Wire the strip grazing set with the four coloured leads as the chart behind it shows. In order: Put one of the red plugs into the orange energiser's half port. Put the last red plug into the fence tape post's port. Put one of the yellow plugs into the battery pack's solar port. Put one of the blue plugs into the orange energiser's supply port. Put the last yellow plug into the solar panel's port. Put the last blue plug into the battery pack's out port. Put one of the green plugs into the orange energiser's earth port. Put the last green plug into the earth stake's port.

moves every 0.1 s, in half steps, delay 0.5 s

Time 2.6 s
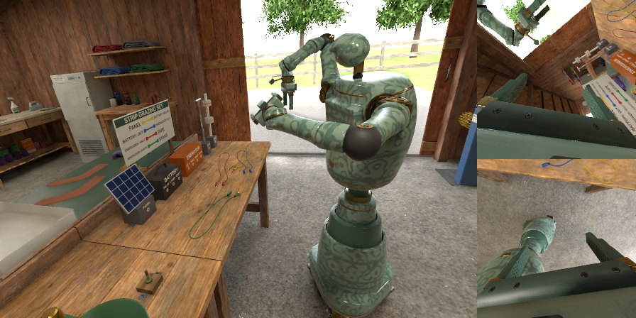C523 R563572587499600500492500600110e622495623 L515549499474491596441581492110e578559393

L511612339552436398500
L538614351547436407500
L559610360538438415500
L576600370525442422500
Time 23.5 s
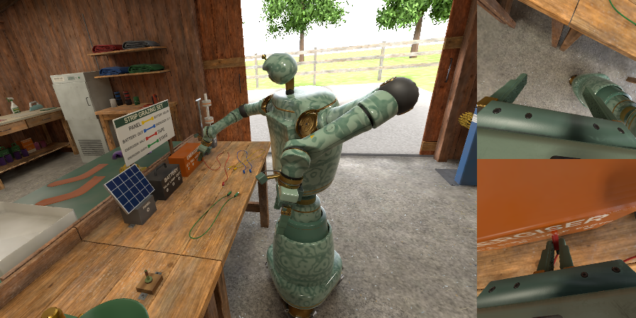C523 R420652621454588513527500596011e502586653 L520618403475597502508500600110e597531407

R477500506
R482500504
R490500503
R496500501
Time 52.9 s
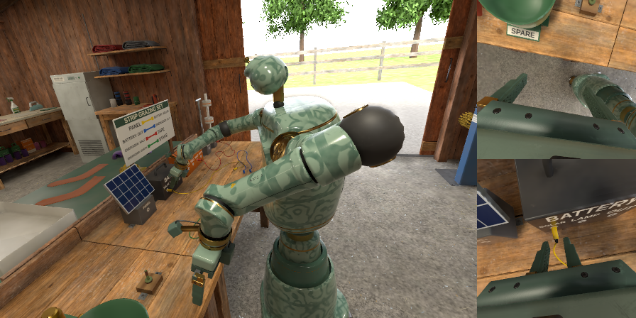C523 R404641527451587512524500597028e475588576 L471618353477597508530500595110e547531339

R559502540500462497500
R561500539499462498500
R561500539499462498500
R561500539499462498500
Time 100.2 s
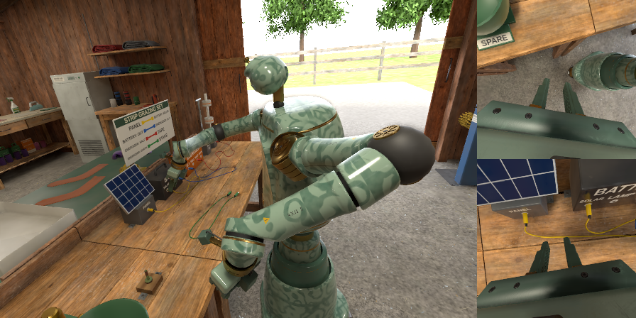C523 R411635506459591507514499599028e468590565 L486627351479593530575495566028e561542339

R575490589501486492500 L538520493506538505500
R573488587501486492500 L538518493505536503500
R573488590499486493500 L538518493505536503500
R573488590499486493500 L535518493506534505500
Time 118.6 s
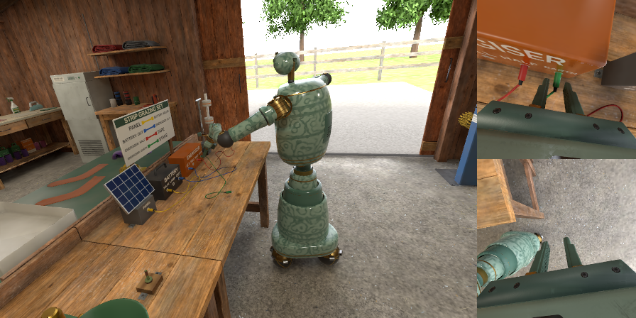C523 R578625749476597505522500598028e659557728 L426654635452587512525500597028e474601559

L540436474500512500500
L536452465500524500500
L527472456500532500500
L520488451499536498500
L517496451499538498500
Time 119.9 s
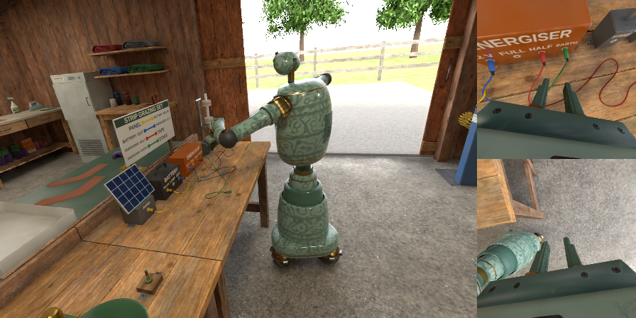C523 R578625749476597505522500598028e659557728 L440639616463587533567500574028e481590526

L517500451500538500500
L517500451500540500500
L517500451500540500500
L517500451500538500500
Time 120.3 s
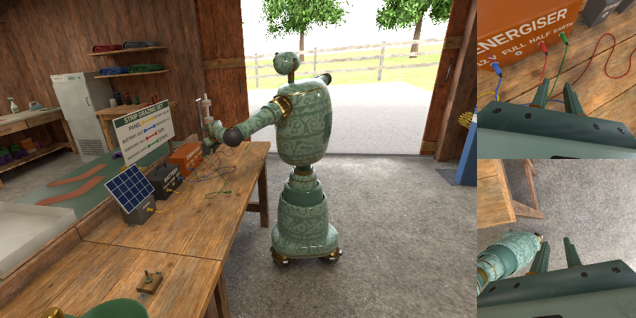C523 R578625749476597505522500598028e659557728 L444639605474587543585500553028e488583515

L517500451500538500500
L516500449500540500500
L517500451500540500500
L519500450500538500500
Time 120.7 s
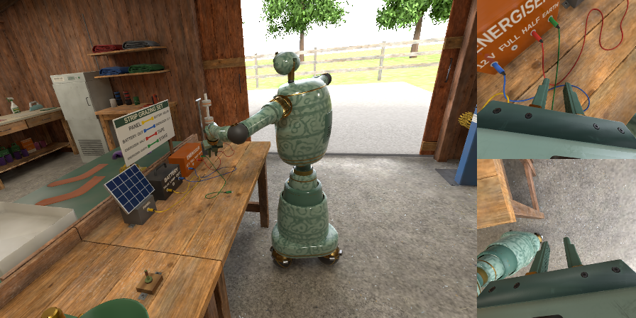C523 R578625749476597505522500598028e659557728 L448639595487587548596500526028e494578508

L518500448500538500500
L518500448500538500500
L518500448500538500500
L516500449498538501500
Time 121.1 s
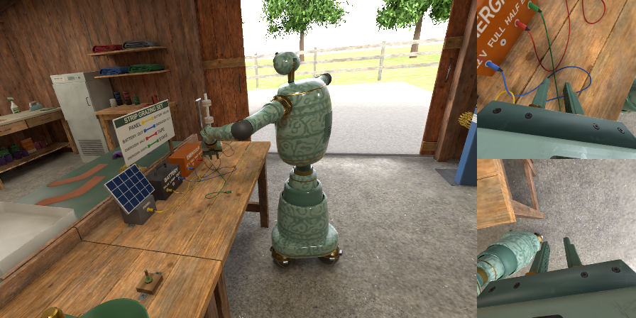C523 R578625749476597505522500598028e659557728 L452639584501586550600500498028e498573504

L518500448498538501500
L518500448499538498500
L517500446499538498500
L517502446500538500500
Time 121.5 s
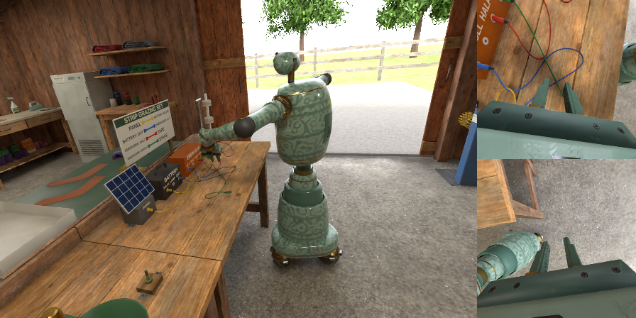C523 R578625749476597505522500598028e659557728 L456639573515586548596500470028e501570502

L517502446500538500500
L517502446500538500500
L515506448500536500500
L517510446500536500500
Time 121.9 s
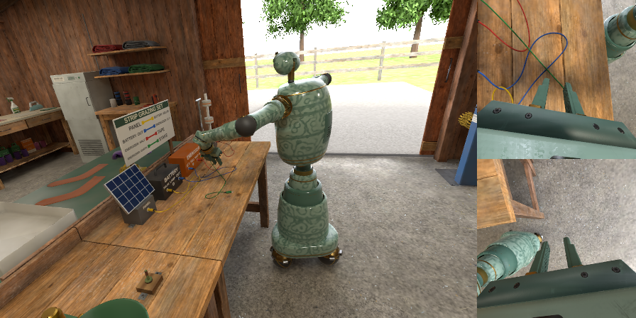C523 R578625749476597505522500598028e659557728 L459639562528587542583500445028e502569502

L517512446498538501500
L515514445497538500500
L515520445499538498500
L514526446500538500500
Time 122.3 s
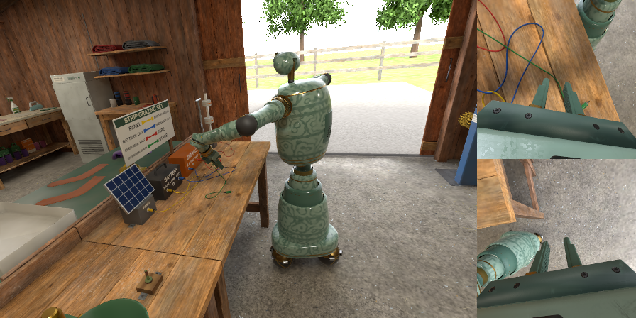C523 R578625749476597505522500598028e659557728 L463639551538586533564501423028e503568501

L512528447500536500500
L513526452500532500500
L510520461498526501500
L507514474498518501500
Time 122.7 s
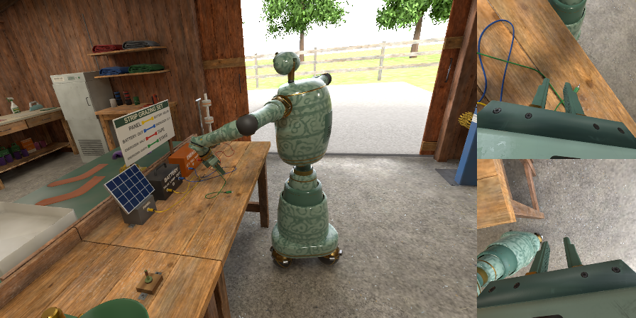C523 R578625749476597505522500598028e659557728 L466642539546587520540500409028e503568501

L503506488
L500502497500502500500
L500500500
hold
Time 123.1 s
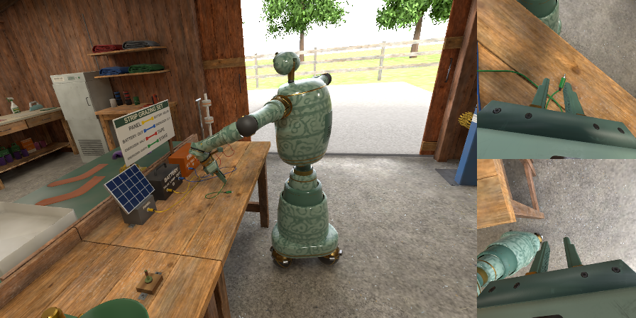C523 R578625749476597505522500598028e659557728 L469648528550586508516500401028e503569501

hold
L503518500500502500500
L504538499500506500500
L506548498500506500500
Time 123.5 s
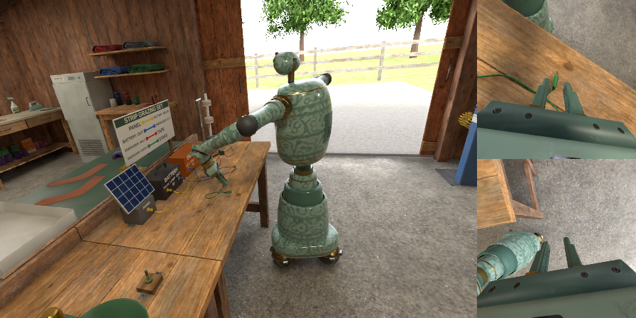C523 R578625749476597505522500598028e659557728 L470650526550587505510500400028e503569501

L506548498500504500500
L504538499
L501528502
L501518502
L500514500
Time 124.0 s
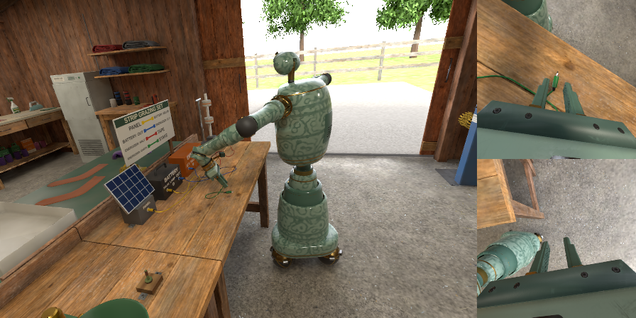C523 R578625749476597505522500598028e659557728 L470655526550586504507500400028e501572502

hold
L499506498
hold
hold
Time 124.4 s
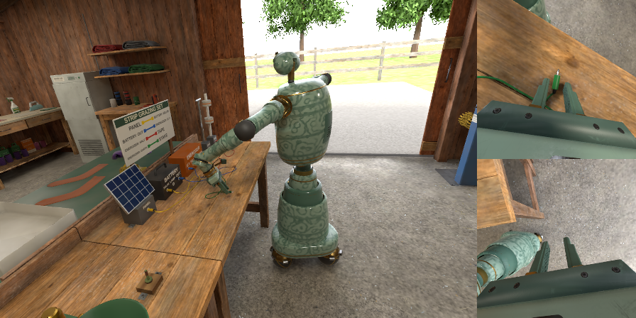C523 R578625749476597505522500598028e659557728 L471663526550586503506500400028e500576503

hold
L499504498501500502472
hold
hold
hold
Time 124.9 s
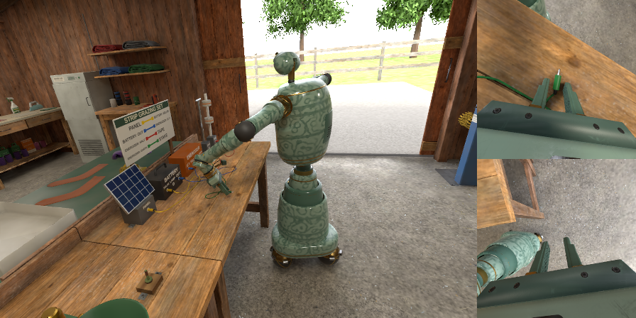C523 R578625749476597505522500598028e659557728 L471663526550586503506500400028e499576504

hold
hold
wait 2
L499482511500494500500
L498456520500488500500
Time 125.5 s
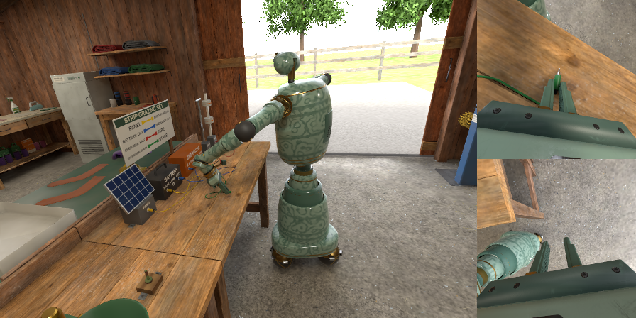C523 R578625749476597505522500598028e659557728 L471663525550586503506500400011e500576503

L498432527500482500500
L499422534500476500500
L499424547500472500500
L497436558502468499500
L496456566502464499500
L495474572502462499500
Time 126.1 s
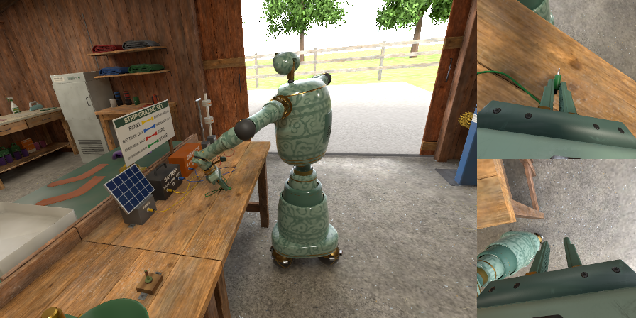C523 R578625749476597505522500598028e659557728 L470655529549587507514500401011e501572502

L495486575502462499500
L495494575502462499500
L493498576500462500500
L493500576500462500500
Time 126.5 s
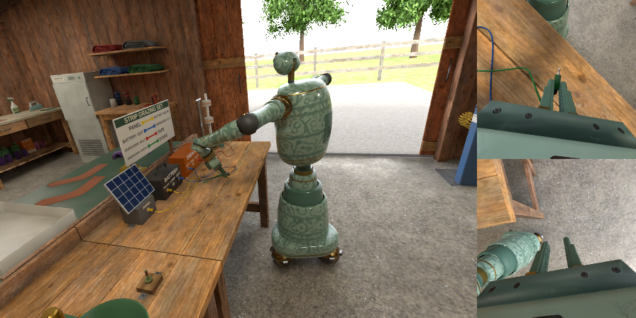C523 R578625749476597505522500598028e659557728 L470642541546587518537500407011e504567500

L493500576501462502500
L493500576501462502500
L494498573500464500500
L492498575502464499500
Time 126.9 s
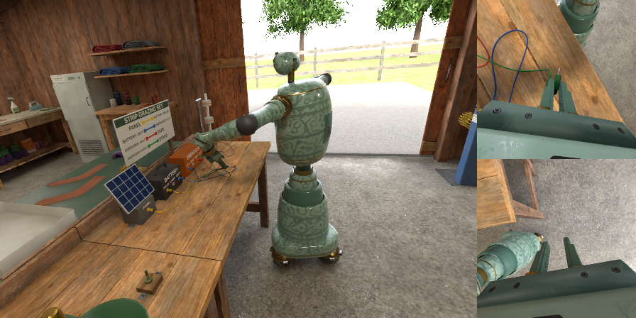C523 R578625749476597505522500598028e659557728 L468640557539587530562499421011e502568501

L492498575501462502500
L494500573501462502500
L494498573500462500500e481516515
L493498572500462500500
